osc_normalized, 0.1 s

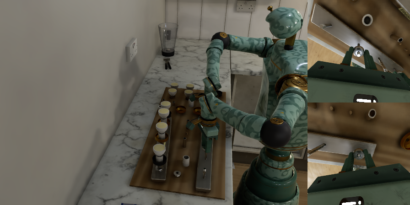R 376 109 980, 0 0 -100, 39 -92 0, 31. L 375 340 1007, -1 0 -100, 40 -92 0, 33. Base. Camera 373 1375 1821, 18 -84 -51, -98 -20 -1

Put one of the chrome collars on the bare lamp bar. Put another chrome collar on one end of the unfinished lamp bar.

[0.001, -0.001, -0.048, 0.000, 0.000, 0.000, 0.63, 0.000, -0.001, -0.069, 0.006, -0.001, 0.000, 1.00, 0.000, 0.000, 0.000]
